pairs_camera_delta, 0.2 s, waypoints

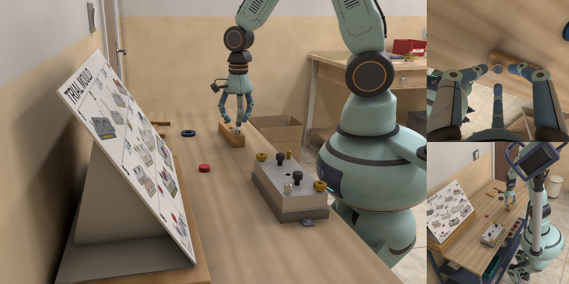R 76 -71 1135, 0 93 36, -11 -36 93, 42, tips 0 -29 146, 25 15 146, -25 15 147. Base. Camera 428, 0 -93 -36

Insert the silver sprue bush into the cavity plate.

position x=+0 y=+8 z=+3 rotation rx=+0.0 ry=+0.0 rz=+0.0 grip=-9 thumb thumb_x=+0 thumb_y=+4 thumb_z=+1 index index_x=-4 index_y=-2 index_z=+1 middle middle_x=+5 middle_y=-3 middle_z=+0 | base forward=+0 left=+0 turn_left=+0.0
